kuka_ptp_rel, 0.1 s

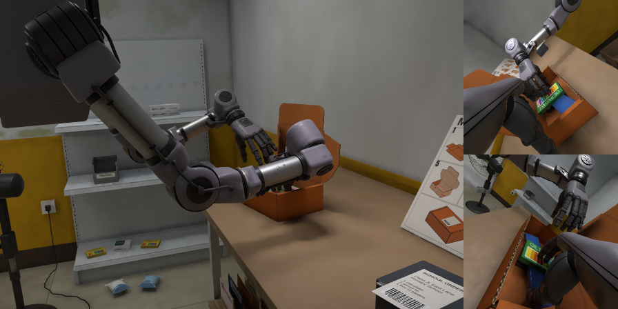R joints 30 1 67 -134 87 98, 560 -54 52, 9 15 -98, 13 98 16, 60, tips 15 10 124, 24 85 125, 5 85 125, -14 85 122, -36 85 110. L joints 31 8 79 -128 93 97, 561 111 116, 22 -12 -97, -5 99 -14, 96, tips 15 12 123, 26 -105 124, 5 -106 125, -16 -106 122, -40 -103 103. Torso joints 482. Base. Camera 7 -941 387, 40 89 -21, 91 -42 -5

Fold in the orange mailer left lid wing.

R: GRIP(58.2)
L: PTP_REL {A1 -2.19, A2 1.34, A3 4.22, A4 1.22, A5 0.79, A6 3.38}
